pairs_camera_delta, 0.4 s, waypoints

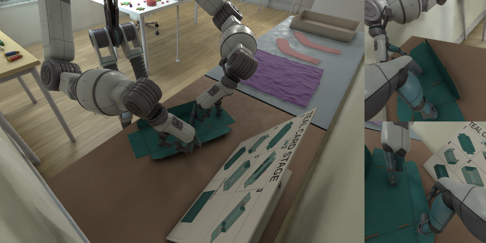R -16 99 712, -12 68 72, 97 22 -5, 25, tips 24 26 134, 25 90 135, 8 54 93. L 96 -12 834, 1 70 71, 87 -36 34, 82, tips 22 9 152, 21 -131 152, 9 -54 93. Base. Camera 596, 2 -71 -71

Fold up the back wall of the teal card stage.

R: position x=+5 y=+16 z=-1 rotation rx=+0.4 ry=+1.4 rz=+1.8 grip=-2 thumb thumb_x=-1 thumb_y=+0 thumb_z=+0 index index_x=+1 index_y=-5 index_z=-1 middle middle_x=+0 middle_y=+0 middle_z=+0 | L: position x=+2 y=+11 z=+12 rotation rx=+1.2 ry=+0.2 rz=-2.1 grip=-15 thumb thumb_x=+2 thumb_y=-3 thumb_z=+1 index index_x=-4 index_y=+0 index_z=-2 middle middle_x=+0 middle_y=+0 middle_z=+0
